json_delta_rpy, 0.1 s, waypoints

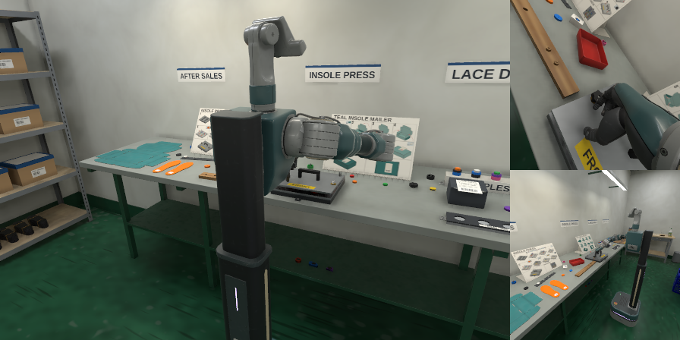R 463 108 68, 0 0 -100, 82 57 0, 25, tips 14 17 124, 14 71 125, 7 43 74, -10 40 66, -22 39 59. Base. Camera -742 -428 603, 81 47 -35, 48 -87 -4

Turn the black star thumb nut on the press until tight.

{"arm": {"position": {"x": -0.4, "y": 23.3, "z": -1.0}, "rotation": {"roll": -0.1, "pitch": -0.1, "yaw": 0.9}, "thumb": {"thumb_x": 0.1, "thumb_y": 0.1, "thumb_z": 0.0}, "index": {"index_x": 1.1, "index_y": -0.6, "index_z": -0.6}, "middle": {"middle_x": -0.1, "middle_y": 0.1, "middle_z": 0.2}, "ring": {"ring_x": 0.0, "ring_y": 0.1, "ring_z": 0.1}, "little": {"little_x": 0.2, "little_y": -0.1, "little_z": 0.0}}, "base": {"forward": -0.5, "left": 0.3, "turn_left": 0.2}}
